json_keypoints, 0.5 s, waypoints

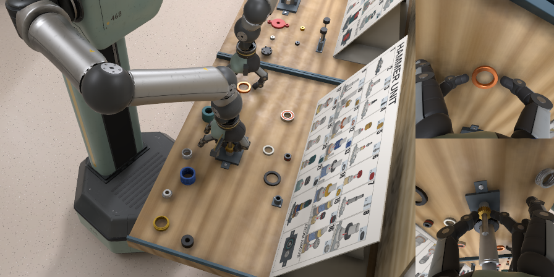R 483 8 846, -9 20 -98, -94 -34 1, 19, tips 0 -19 145, 23 81 144, 0 17 146, -23 80 144. L 340 246 806, 1 0 -100, 77 64 1, 55, tips 0 37 133, 23 -98 133, 0 -35 135, -23 -98 133. Camera 1014 -663 1945, -42 46 -78, 74 67 0
{"right": {"points": [493.7, -16.3, 963.4, 501.2, 14.3, 846.1, 464.9, 1.0, 846.6], "thumb": [0.0, -19.4, 144.5], "index": [23.0, 80.6, 143.8], "middle": [0.0, 16.9, 146.2], "ring": [-23.0, 80.2, 143.6]}, "left": {"points": [338.5, 245.9, 926.1, 368.1, 269.8, 806.4, 311.0, 221.9, 805.9], "thumb": [0.0, 37.0, 133.5], "index": [23.0, -98.2, 133.0], "middle": [0.0, -35.3, 135.0], "ring": [-23.0, -98.3, 133.0]}}

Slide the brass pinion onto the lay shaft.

{"right": {"points": [494.1, -18.8, 965.2, 502.6, 12.1, 847.8, 464.4, -1.9, 848.4], "thumb": [0.0, -20.5, 144.5], "index": [23.0, 80.6, 143.9], "middle": [0.0, 18.0, 146.3], "ring": [-23.0, 80.3, 143.5]}, "left": {"points": [338.6, 245.8, 923.7, 359.7, 262.4, 803.8, 319.2, 228.5, 803.6], "thumb": [0.0, 24.7, 128.8], "index": [23.0, -102.3, 129.1], "middle": [0.0, -23.1, 130.1], "ring": [-23.0, -102.3, 129.0]}}
